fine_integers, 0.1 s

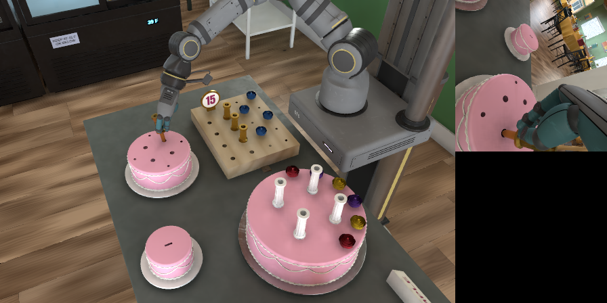R 569 -77 894, 18 -20 -96, 65 76 -4, 0, tips 12 32 104, 19 38 104, 5 46 104. Base. Camera 733 697 1571, -29 -65 -70, -91 42 -2
56925,-7682,89411,9993,27180,-1914,0,1192,3198,10375,1933,3811,10420,515,4567,10401,0,0,0

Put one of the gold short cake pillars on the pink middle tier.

56905,-7571,88855,9992,27169,-1907,43,1390,4059,10071,1834,3683,10378,515,4348,10306,5,0,0
